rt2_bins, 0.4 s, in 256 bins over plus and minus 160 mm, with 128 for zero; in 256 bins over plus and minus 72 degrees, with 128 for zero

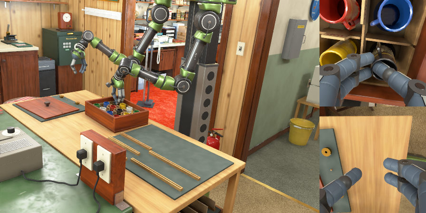R 555 -434 167, 0 0 -100, -96 -27 0, 30, tips 0 -24 146, 12 23 147, -12 23 147. L 466 -44 70, -1 6 -100, 15 -99 -6, 0, tips 0 8 145, 12 -7 146, -12 -7 146. Base. Camera 1301 1477 675, -57 -75 -34, -81 58 9

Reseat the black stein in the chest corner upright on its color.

0 128 128 128 128 128 128 195 128 128 128 128 128 128 128 128 128 129 128 128 128 128 128 246 128 131 128 128 125 128 128 127 128 128 128 128
